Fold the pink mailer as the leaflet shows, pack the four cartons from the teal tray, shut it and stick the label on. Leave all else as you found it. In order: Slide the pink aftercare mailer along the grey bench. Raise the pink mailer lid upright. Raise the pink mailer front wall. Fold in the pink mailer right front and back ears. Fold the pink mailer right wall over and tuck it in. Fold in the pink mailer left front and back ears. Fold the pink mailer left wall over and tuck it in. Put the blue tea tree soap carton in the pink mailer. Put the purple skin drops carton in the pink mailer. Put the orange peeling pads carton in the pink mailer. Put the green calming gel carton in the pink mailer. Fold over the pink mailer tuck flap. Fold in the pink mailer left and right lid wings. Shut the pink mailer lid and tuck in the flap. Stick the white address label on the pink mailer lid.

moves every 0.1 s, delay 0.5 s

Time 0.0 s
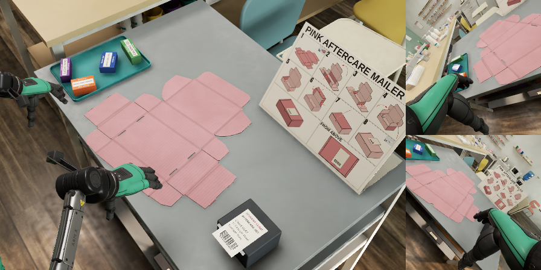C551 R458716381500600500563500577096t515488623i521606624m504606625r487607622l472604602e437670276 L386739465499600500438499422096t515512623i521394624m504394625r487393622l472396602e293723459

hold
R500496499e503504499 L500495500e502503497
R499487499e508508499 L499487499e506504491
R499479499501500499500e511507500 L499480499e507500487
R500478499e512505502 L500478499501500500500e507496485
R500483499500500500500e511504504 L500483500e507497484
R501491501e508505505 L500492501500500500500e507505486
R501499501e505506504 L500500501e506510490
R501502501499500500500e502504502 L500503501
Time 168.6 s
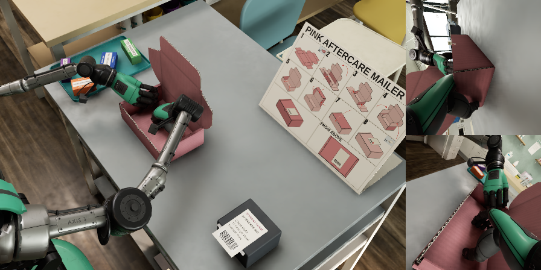C551 R471763464502600500438501578060t515509624i521585626m504584625r487585621l473588610e456715371 L455761497564564543442503581004t515462623i521443624m504443625r487442621l472441609e332739480

R534481444501503501500t500501500i500499500m500499500e512495453 L485449504479498518500t500507500i500493500m500493500r500493500l500492500
R535483441505505502500i500502500l500499500e508499447 L478455516479491518500t500513500i500487501m500488500r500490500l499487500
R532483443512512505500e501505436 L470472534482481515500t501517500i500482501m500485500r500486500l500485500
R529480446519519508500 L465486548486472512500t501518501i500481501m500483501r500484500l500483500
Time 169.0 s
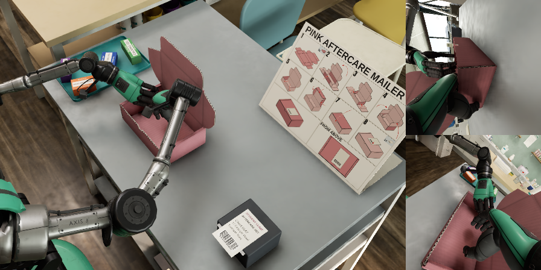C551 R473742459503600497446504584049t515515625i521579626m504578625r488578621l473582609e462708363 L455758496560572536445504583009t514465624i521441624m504441625r487441621l472440609e337735483

R524479452524524509500 L463494554487468511500t500518501i500481501m500483501r500482500l501484499
R518481461524524509500 L463495556488467511500t500515500i500486500m500486500r500485500l500487498
R510489477515516506500 L463495556489468511500t500509500i500494500
R504497493506506503500 L464497556490469511500r500496500l500498500
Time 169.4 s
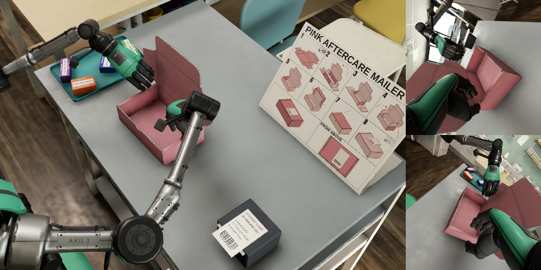C551 R487733436501600502453499588042t515519624i521576625m504576625r488577621l473579610e465708340 L447740500538591516436513576029t514474624i521431625m504431625r487431622l472428609e341725491

L469508551491472509500l500499500
L475520541492477507500
L485531523496487505500
L495536507499495502500
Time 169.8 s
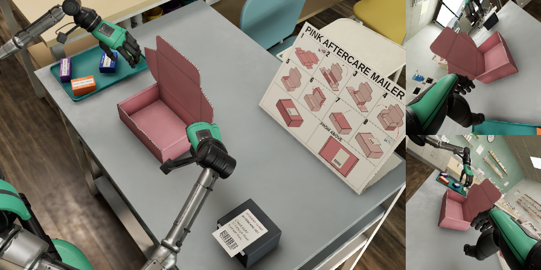C551 R496725419495594535485465592045t515517624i521577625m504576625r488577621l473579609e458710313 L430737524515598510407511535071t515496624i521408626m504411626r487410622l472408608e332720495

L500525500
hold
L500501499
hold
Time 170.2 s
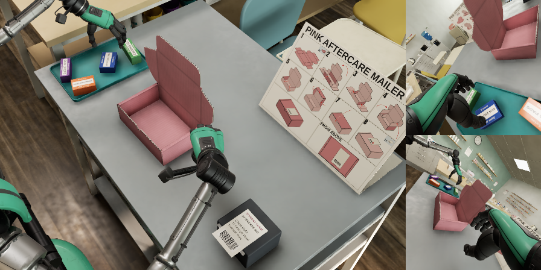C551 R496725419495593537488462592045t515517624i521577625m504576625r488577621l473579609e458710313 L417743543501600500400501497075t515498625i521408626m504409625r487408622l472407608e329718496

L500502500t500498500i500501500m500503500r500502500l500502501
L500510500500501500500t500493500i500507500m500508500r500508500l500508501
L500520500500502500500t500489500i500511500m500512500r500512500l500512501
L499525500500502500500t500489500i500510500m500512500r500512500l500512500
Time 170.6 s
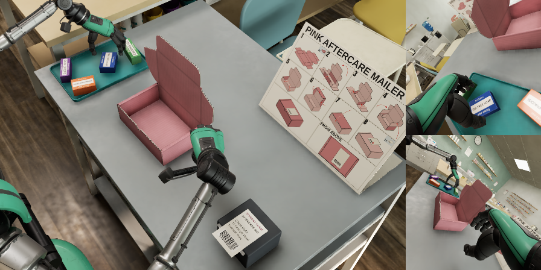C551 R496725418495593537487462592045t515517624i521577625m504576625r488577621l473579609e458710313 L416751544500600500400500495075t515498625i521408626m504409625r487408622l472407608e328720495

L499524500500502500500t500490500i500511500m500512500r500512500l500512500
L499515500t500502500i500512500m500511500r500511500l500506500
L500506500t500499500i500501500m501500500r500501500
Lt500490499i500500499m500499499r500501499
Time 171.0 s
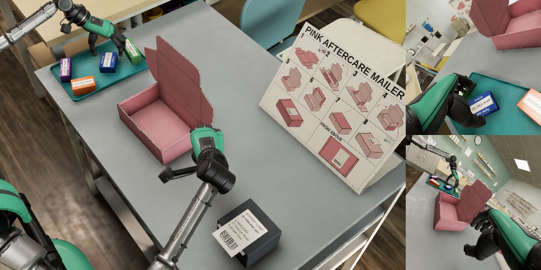C551 R496725418495593537487462592045t515517624i521577625m504576625r488577621l473579609e458710313 L416754543500600500400500496065t515494625i521413626m504414625r487414622l472413609e329722494

Lt501481498i500502499m500499499
Lt501481497i499507498m500502499
L500499500t501481497i499511498m500507499r501501500l500501500
L500495500t500482497l500503500
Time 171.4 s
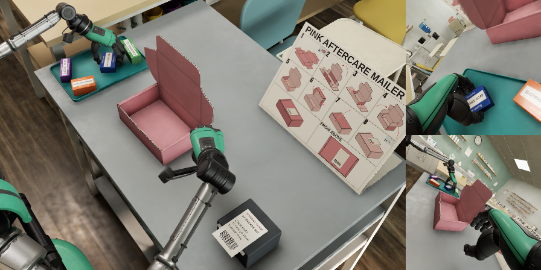C551 R496725418495593537487462592045t515517624i521577625m504576625r488577621l473579609e458710313 L416762543500600500400500499049t515490625i521426626m504427626r487427622l472426609e329723493

L500487500
L500465500
L500446497501501500500
L504443486501507500500
